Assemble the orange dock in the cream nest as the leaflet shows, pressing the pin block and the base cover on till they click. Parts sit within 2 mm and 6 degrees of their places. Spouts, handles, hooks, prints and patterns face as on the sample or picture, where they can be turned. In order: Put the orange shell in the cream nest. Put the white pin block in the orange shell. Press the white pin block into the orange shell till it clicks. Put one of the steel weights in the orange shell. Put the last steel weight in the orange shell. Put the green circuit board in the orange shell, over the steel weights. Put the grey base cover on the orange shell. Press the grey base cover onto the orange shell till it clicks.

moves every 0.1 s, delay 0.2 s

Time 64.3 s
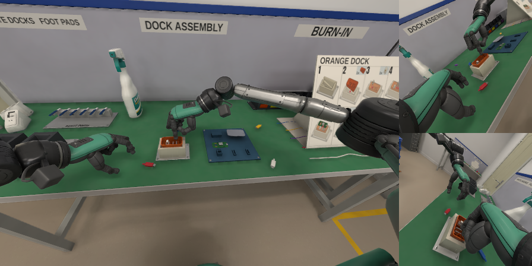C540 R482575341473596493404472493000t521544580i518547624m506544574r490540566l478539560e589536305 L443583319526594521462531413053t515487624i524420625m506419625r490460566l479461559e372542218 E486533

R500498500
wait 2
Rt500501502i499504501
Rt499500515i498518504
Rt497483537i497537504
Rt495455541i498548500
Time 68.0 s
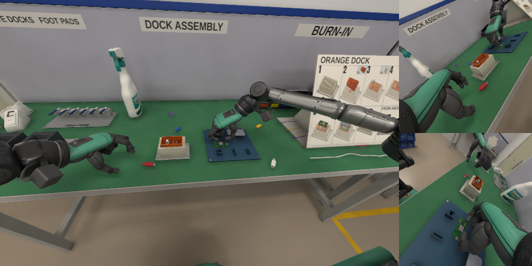C540 R524589350500600500400500491014t517525606i517565607m506543574r490540566l478539559e603535294 L443582318526594522462531413053t515487624i524420625m506419625r490460566l479461559e372542218 E486533

R500511499500500499500t500502500i500501500
R500511499
R500508500
R500504500
hold
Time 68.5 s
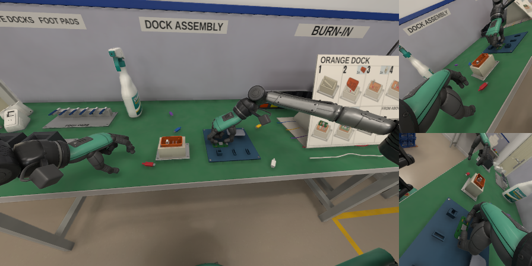C540 R524593350501600500400501491012t517528606i518566608m506544574r490540566l479539560e603536294 L443582318526594521462531413053t515487624i524420625m506419625r490460566l479461559e372542218 E486533

hold
Rt500502500i500497500
R500500500t500505500i500495500
hold
Ri500495500
Rt500502500i500495500
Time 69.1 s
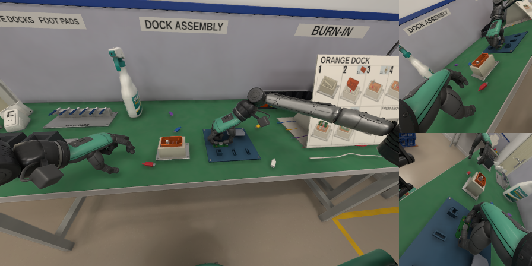C540 R524594350501600500400501491008t517531606i518563608m506544574r490540566l479539560e603537294 L443582318526594521462531413053t515487624i524420625m506419625r490460566l479461559e372542218 E486533

Ri500495500
Rt500498499i500499499
Rt500500499m500500498r500500498l500500498
Rt501502499i501497499m500500497r500500497
Rm500500497l500500497
